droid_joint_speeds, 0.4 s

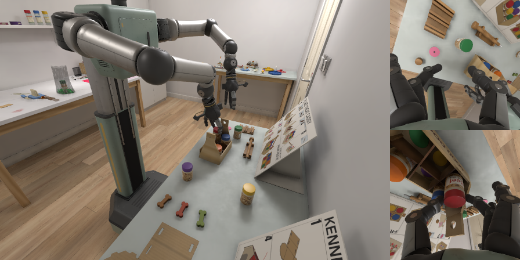R joints 80 9 -102 93 -60 -22 30, 498 98 106, 22 25 -94, -76 64 -1, 38, tips 0 -30 145, 23 77 145, 0 26 146, -23 77 145. L joints 101 63 -119 113 -51 -4 -107, 522 282 168, 24 -23 -94, 40 -86 31, 51, tips 0 35 145, 23 -102 129, 0 -34 146, -23 -103 129. Torso joints 822. Base. Camera 732 -660 566, -37 78 -51, 90 44 2

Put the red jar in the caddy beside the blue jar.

[-0.12, -0.02, -0.08, -0.12, 0.14, -0.06, -0.13, 0.82, 0.000, 0.000, 0.000, 0.000, 0.000, 0.000, 0.000, 0.000, 0.000, 0.000, 0.000, 0.000, 0.00, 0.00, 0.00, 0.00, 0.00, 0.00, 0.00, 0.59, 0.000, 0.000, 0.000, 0.000, 0.000, 0.000, 0.000, 0.000, 0.000, 0.000, 0.000, 0.000, 0.000, 0.000, 0.000, 0.000]
